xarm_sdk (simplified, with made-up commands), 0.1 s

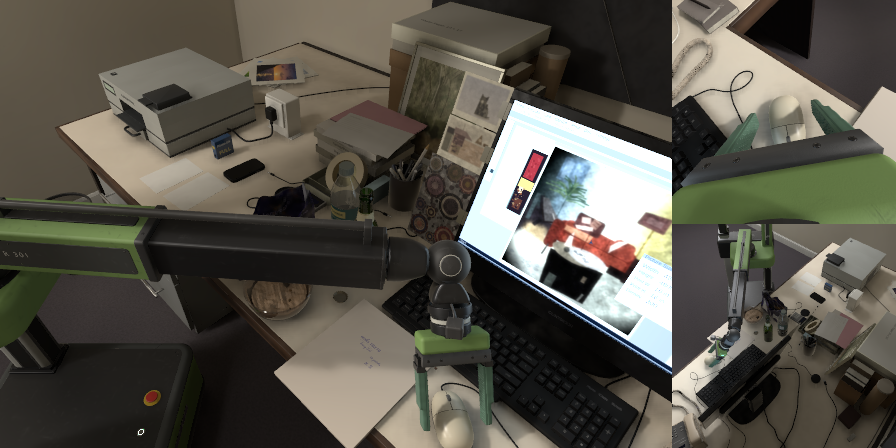R 938 -242 37, 6 -63 -78, -99 -10 0, 90. Camera 751 -583 766, -1 75 -66, 100 1 -1
arm.set_servo_cartesian([938.3, -242.4, 37.1, 179.9, -39.1, -84.1])
arm.set_gripper_position(698)

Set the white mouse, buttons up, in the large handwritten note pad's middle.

arm.set_servo_cartesian([939.4, -248.0, 25.5, 179.8, -35.1, -84.1])
arm.set_gripper_position(420)
